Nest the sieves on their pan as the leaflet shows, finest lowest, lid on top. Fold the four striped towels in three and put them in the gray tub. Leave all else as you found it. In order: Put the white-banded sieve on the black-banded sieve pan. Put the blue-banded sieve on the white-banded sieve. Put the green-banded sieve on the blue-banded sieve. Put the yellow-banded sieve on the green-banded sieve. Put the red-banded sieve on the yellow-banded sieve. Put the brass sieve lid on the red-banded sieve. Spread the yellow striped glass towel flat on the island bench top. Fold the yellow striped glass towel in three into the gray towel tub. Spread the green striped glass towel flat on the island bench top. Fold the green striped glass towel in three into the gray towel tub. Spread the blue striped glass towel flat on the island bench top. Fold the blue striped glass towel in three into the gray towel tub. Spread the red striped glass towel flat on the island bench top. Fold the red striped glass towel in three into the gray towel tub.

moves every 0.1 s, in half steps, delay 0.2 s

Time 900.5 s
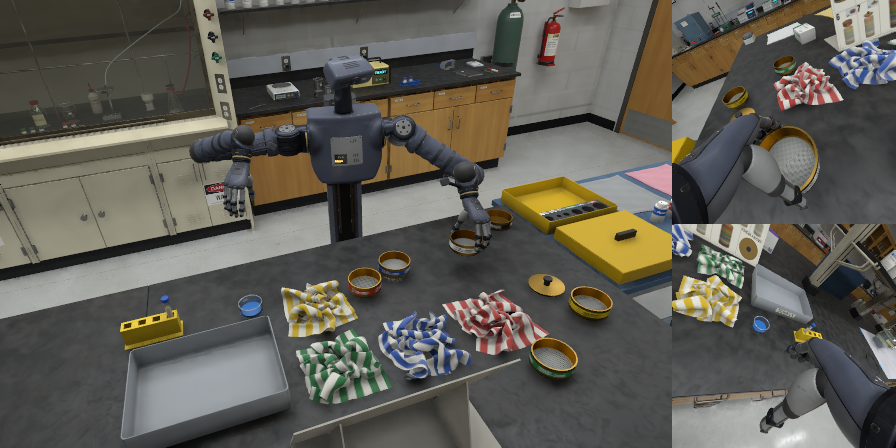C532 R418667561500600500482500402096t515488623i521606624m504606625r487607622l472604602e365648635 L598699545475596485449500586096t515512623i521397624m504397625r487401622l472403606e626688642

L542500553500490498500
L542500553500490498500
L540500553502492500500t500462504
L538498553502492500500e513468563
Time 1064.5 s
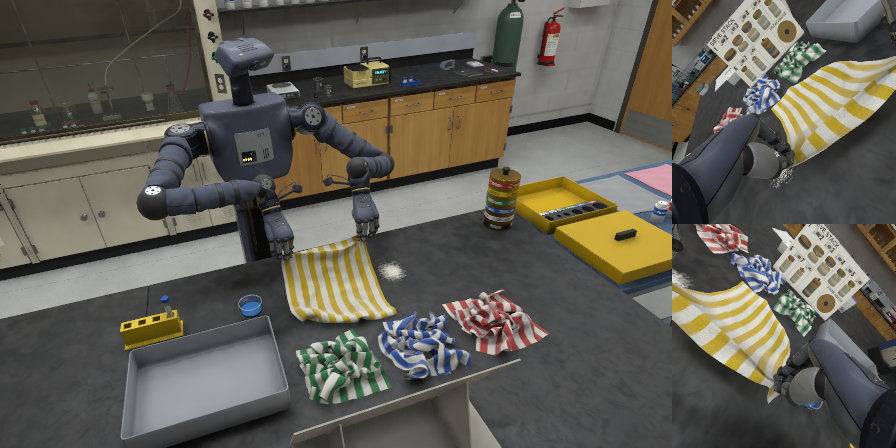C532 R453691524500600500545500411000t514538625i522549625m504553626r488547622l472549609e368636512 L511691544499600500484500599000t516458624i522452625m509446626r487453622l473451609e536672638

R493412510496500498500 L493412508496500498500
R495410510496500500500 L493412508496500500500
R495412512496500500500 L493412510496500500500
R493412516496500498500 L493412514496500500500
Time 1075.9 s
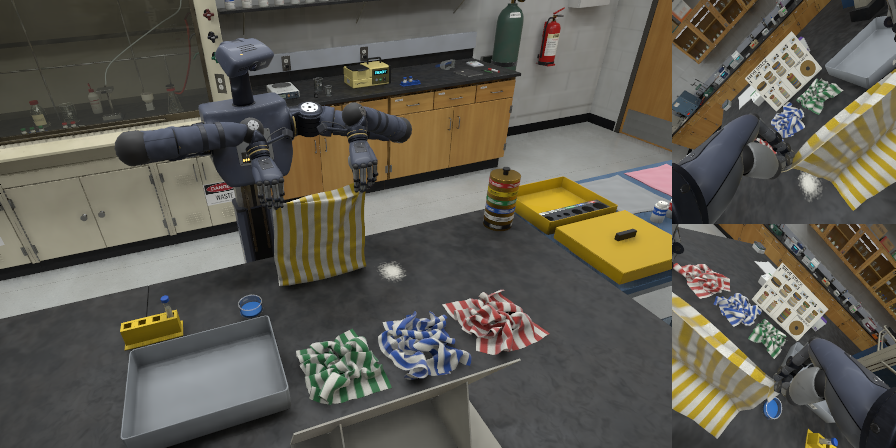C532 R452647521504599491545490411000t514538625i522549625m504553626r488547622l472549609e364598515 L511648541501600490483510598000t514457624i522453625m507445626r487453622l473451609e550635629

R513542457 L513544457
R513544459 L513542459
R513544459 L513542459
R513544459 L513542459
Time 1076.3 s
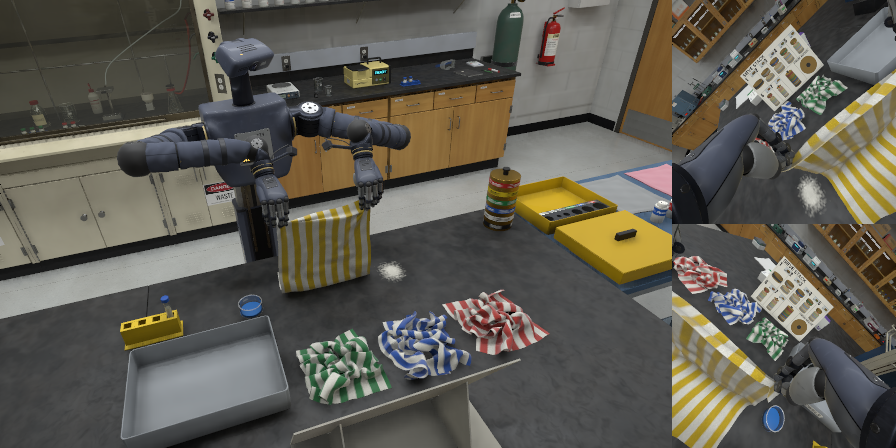C532 R455657512504600491545490411000t514538625i522549625m504553626r488547622l472549609e365605513 L514657531501600490484510598000t514457624i522453625m507445626r487453622l473451609e549640625

R513542459 L515544459
R513542459 L515544459
R513544459 L515544459
R513544457 L513544459
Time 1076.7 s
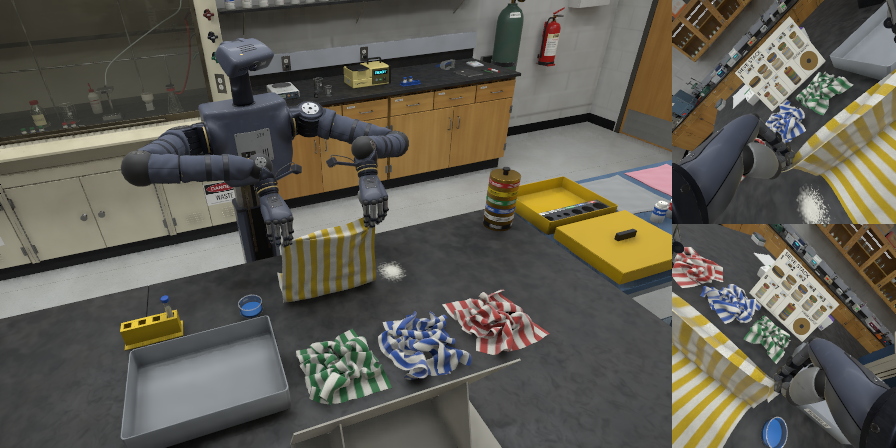C532 R458667502504600491545490411000t515538625i522549625m504553626r488547622l472549609e366611512 L517667522501600491484510598000t514457624i522453625m507445626r487453622l473451609e547645620

R513544457 L513542459e488512475
R513542459 L515542457e488510475
R513542459 L515542457
R515544459 L513544459
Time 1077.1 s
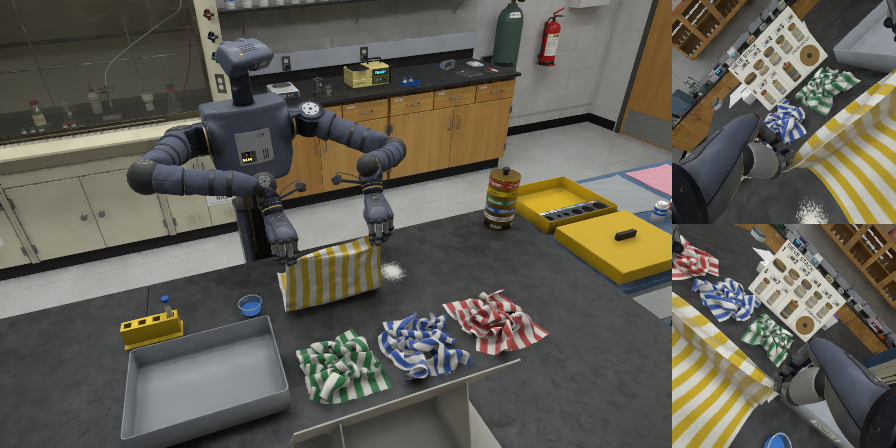C532 R461677493504600491545490411000t515538625i522549625m504553626r488547622l472549609e368617512 L520677512501600491483509598000t514457624i522453625m507445626r487453622l473451609e544648615

R515544459 L513544459
R513544461 L513544461
R508546473 L508546475
R501544490 L503546492
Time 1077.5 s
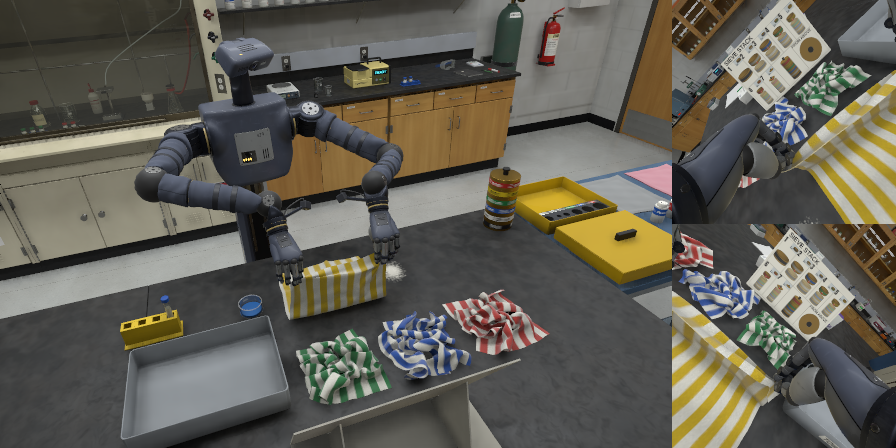C532 R465687483504600491545490411000t515538625i522549625m504553626r488547622l472549609e372623511 L523687503501600491484510598000t514457624i522453625m507445626r487453622l473451609e540652608

R493536520 L495536520
R487528545 L485526545
R482524555 L482524557
R480526555 L482526555
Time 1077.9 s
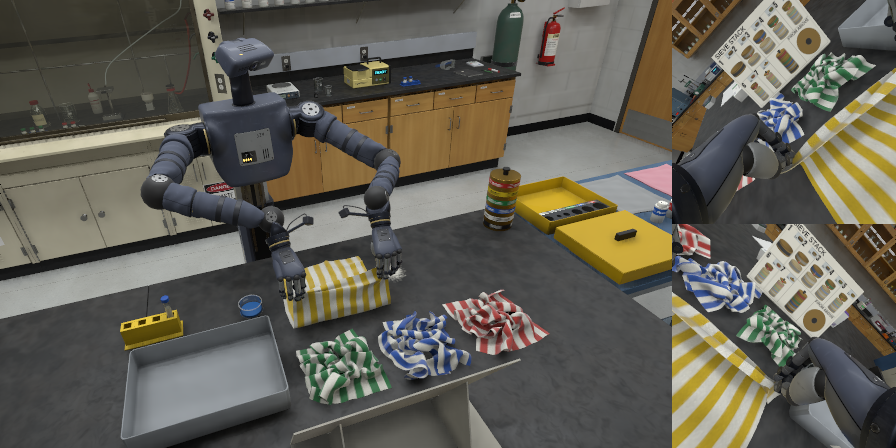C532 R465697481504600491545490411000t515538625i522549625m504553626r488547622l472549609e374628512 L524697501501600491483509598000t514457624i522453625m507445626r487453622l473451609e538656608

R482532549 L484532547
R487534541 L487534539
R490528529 L490528529
R493518520 L493516520e505498514
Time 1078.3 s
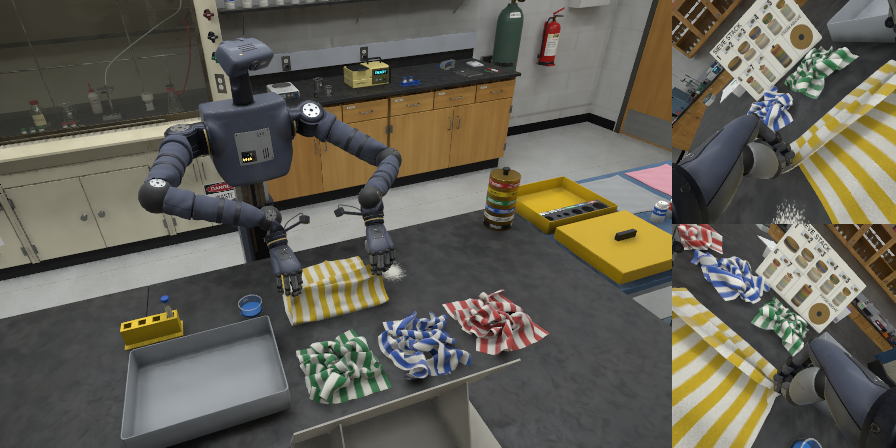C532 R461703493505599491545489411000t515538625i522549625m504553626r488547622l472549609e371632512 L520703512502599490483510598000t514457624i522453625m507445626r487453622l473451609e540659618

L497508510
R500502502
hold
R500500500
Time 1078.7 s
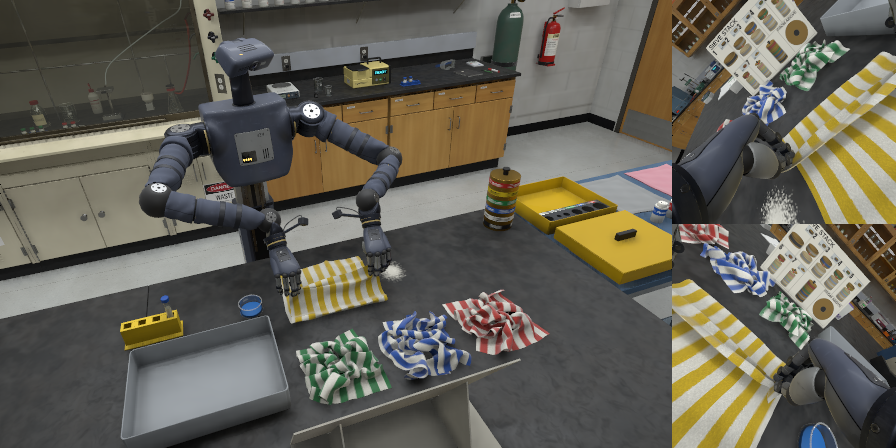C532 R460707498505599491545490411000t515538625i522549625m504553626r488547622l472549609e371634512 L518707517502599490483510598000t514457624i522453625m507445626r487453622l473451609e541659622

hold
hold
R498502502 L498502502
R496508502 L496508504
R492518505502500500500 L492518505
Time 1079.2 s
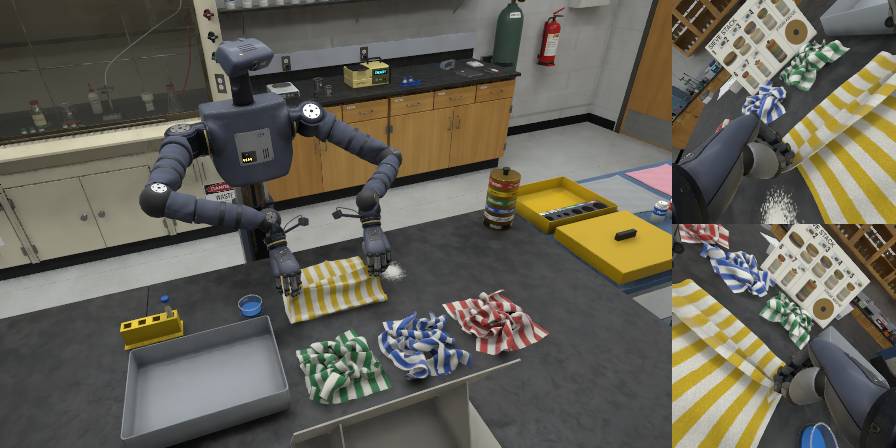C532 R460707498504599491545490411000t515538625i522549625m504553626r488547622l472549609e371634512 L518707517501600490483510598000t514457624i522453625m507445626r487453622l473451609e541659622

R489526509 L489526507
R487532509 L489530509
R489532507 L489532509500500498500
R492526505 L491526507
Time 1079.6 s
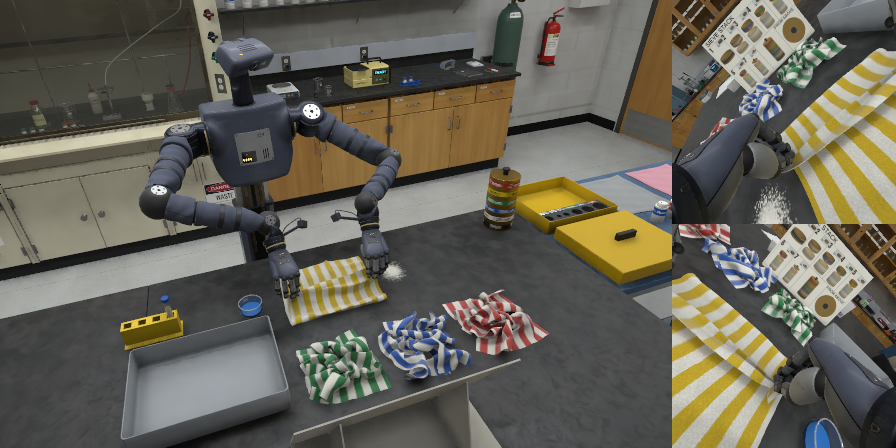C532 R459710499504600492545490411000t515538625i522549625m504553626r488547622l472549609e370636512 L517710518501600490483510598000t514457624i522453625m507445626r487453622l473451609e541661623

R496518504 L496518504
R496510502 L500510502
hold
R500500500
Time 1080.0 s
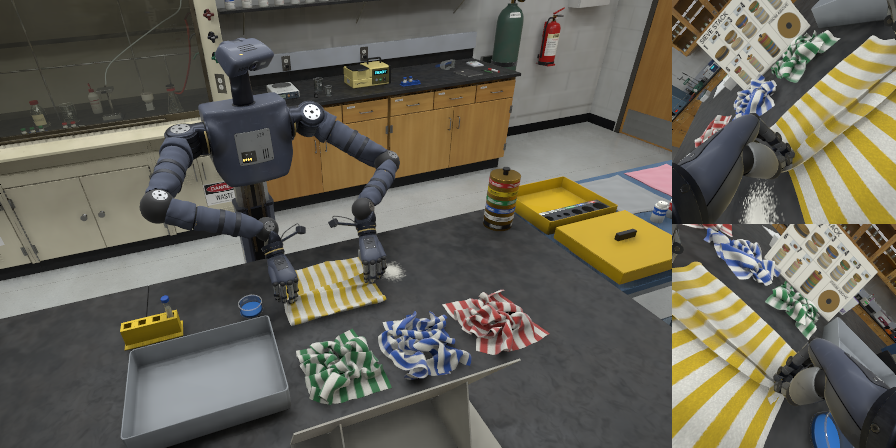C532 R457716500504600492545490411000t515538625i522549625m504553626r488547622l472549609e369640513 L515716520502600490483510598000t514457624i522452625m507445627r487453622l473451609e539664624

hold
hold
Rt506541477i496477488m501487493r500501500l500501501 Lt507462477i497521489m498515492r500499500l499499500
Rt504524488i498492495m500498496r499509501l498509502 Lt504480490i498506497m498504496r499491501l497491501
Rt501497498i499513500m500513499r499520501l499520501 Lt502509500i501486501m499488499r499483501l498482501
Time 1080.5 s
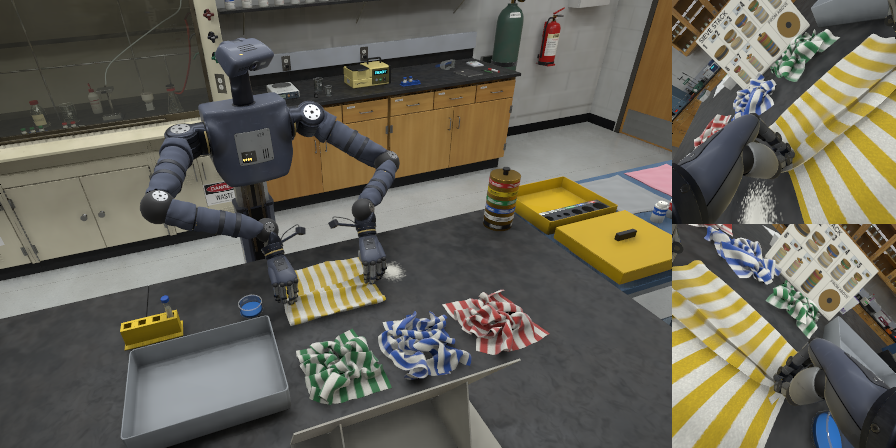C532 R457717500504600492545490411000t515538625i522549625m504553626r488547622l472549609e369640513 L515717520502600490483510598000t514457623i522452625m507445627r487453622l473451609e539664624

Rt500483500i500522500m500521500r499523501l500522500 Lt502526503i500476501m503481500r500473501l500476500
Rt501477501i500520499m500520500r501515499l501515499 Lt502530503i501479500m502481500r500481500l502482499
Rt500482502i500515500m500510500r501510499l501508499 Lt500519501i499486500m501490500r501490499l502491499
Rt500494500i500506500l501505499 Lt500506499l501496499
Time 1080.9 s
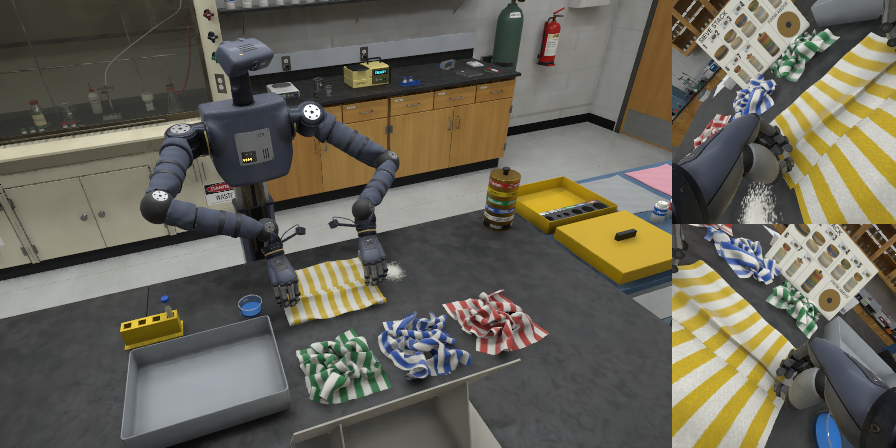C532 R457717500504600492545491411021t515531623i521565625m504568626r487567623l471570610e369640513 L515717520502600490483510598021t515469624i522435626m504432626r487431623l471431610e539664624

Lm499501500
Rt500501500 Lt500499500
Ri500499500
hold
hold
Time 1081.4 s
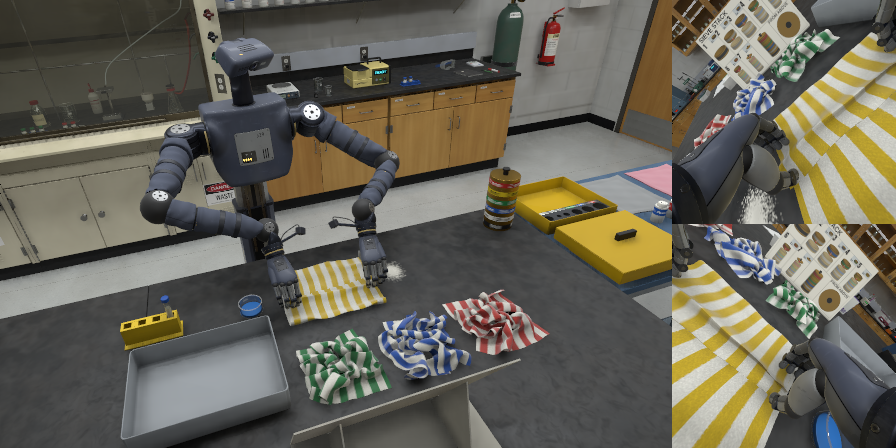C532 R457717500504600492545490411039t515520624i521574625m504574625r487574622l472576609e369640513 L515717520502600490483510598039t515480624i521427626m504427626r487426622l472424609e539664624

R500488502 L498488502
R498474506498498500500 L498474504498500500500
R495454514496498498500 L495454514496500502500
R490442527494500498500 L490440527494500502500
R484446549494500498500 L484444547494500500500
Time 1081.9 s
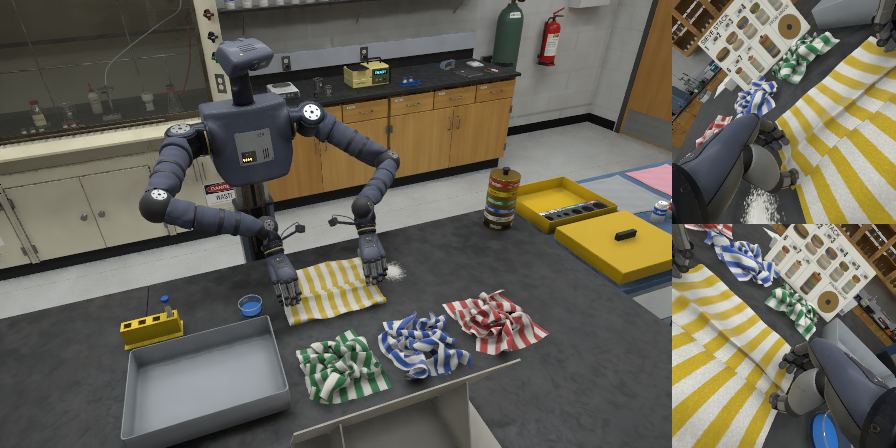C532 R456714501505599491545490411039t515520624i521573625m504574625r487574622l472577609e369638513 L515714520502599490484511598038t515480624i521427626m504427626r487426622l472424609e540663624

R479462567494500498500 L479462565494500498500
R476480574494500496500 L474482574492500499500
R474498576494500498500 L474500576494500500500e511478567
R476514574496500500500 L474514574496500500500
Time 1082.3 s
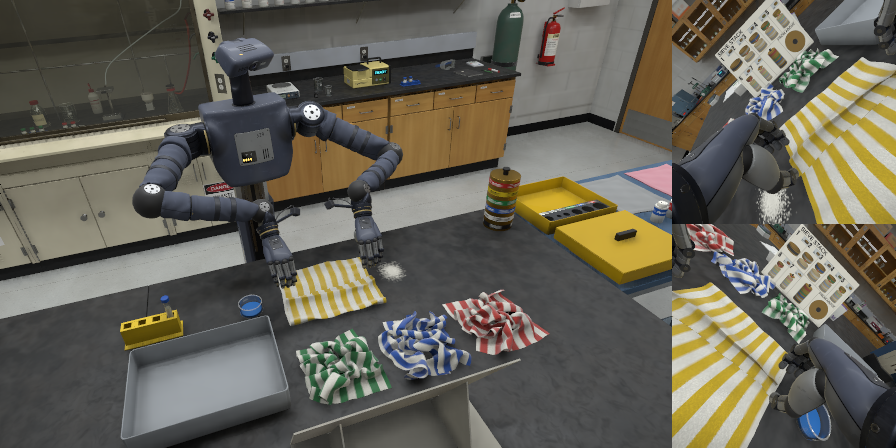C532 R453703510507599486545485412039t515520624i521573625m504574625r488574622l472577609e366634512 L512703530503599485483515597038t515480624i521427626m504427626r487426622l472424609e544659633

R479524567498500500500 L477522566
R484522549498500500500 L484520549
R490514531 L490512529500502500500
R495506514500500500500 L495508512
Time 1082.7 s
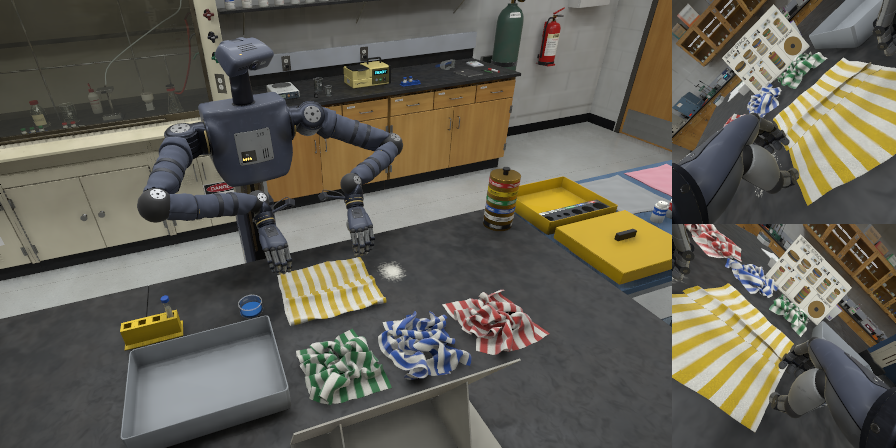C532 R448705526509598483545481413039t515520624i521573625m504574625r488574622l472577609e368639513 L507705546503598481483519597038t515480624i521427626m504427626r487426622l472424609e545655647

L498504504500500500500
hold
hold
R500504498502500500500 L502502498502500500500
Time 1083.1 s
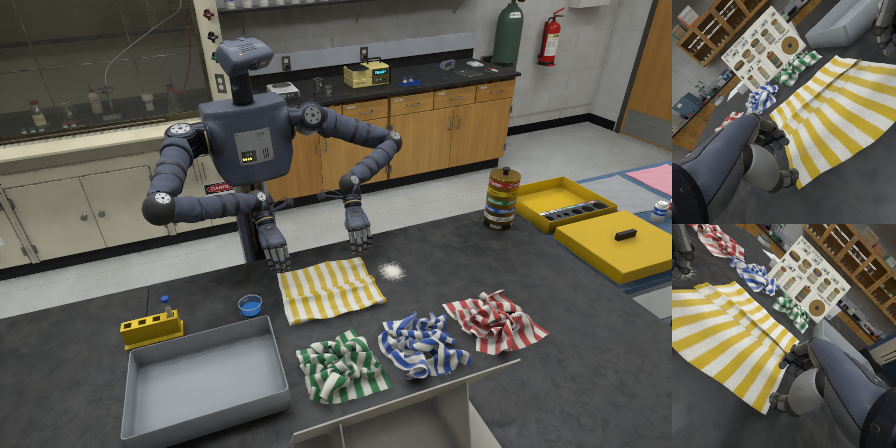C532 R447707531509598482545480413039t515520624i521573625m504574625r488574622l472577609e370642513 L505707550503598480484520597038t515480624i521427626m504427626r487426622l472424609e545654650

R502510498506500502500 L502508496506500500500
R502518496512500507500 L500516494512500503500
R502524494516500507500 L503524492516500503500
R502528494518500507500 L505530490520500503500
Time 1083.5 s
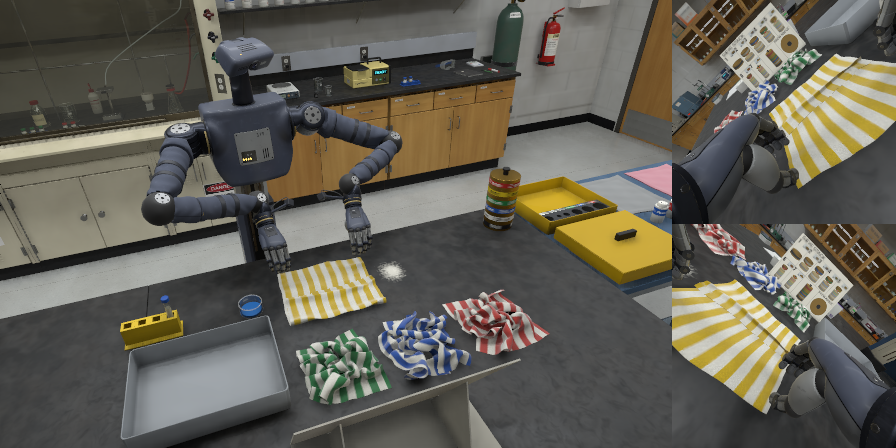C532 R447708531508598484545482412039t515520624i521573625m504574625r488574622l472577609e370642513 L506708550503598482484518597038t515480624i521427626m504427626r487426622l472424609e545655649

R502530494515502509500 L503530490518500501500
R502532496512500507500 L502530494514500501500
R502530500508500503500 L502530498508500501500
R498522500504500502500 L500524500504500500500
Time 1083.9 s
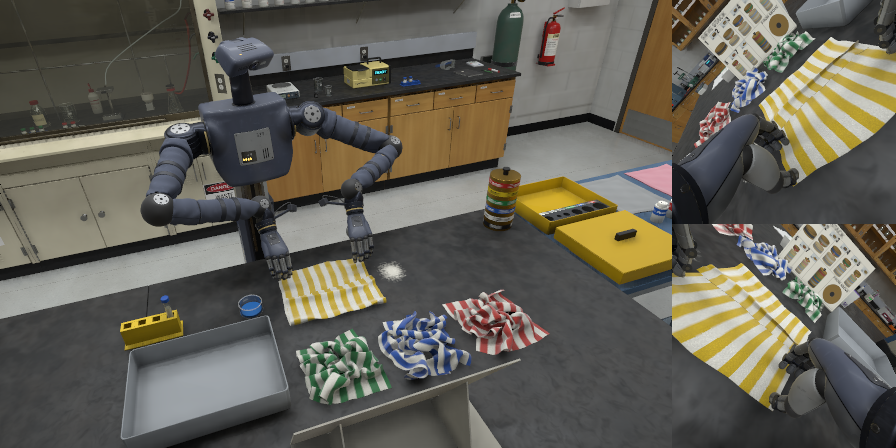C532 R447714530502600496545496411039t515520624i521573625m504574625r488574622l472577609e369643514 L506714548501600496483504599038t515480624i521427626m504427626r487426622l472424609e544658643

R498514500 L498514500
R500508500 L500506500
hold
Lm501499500
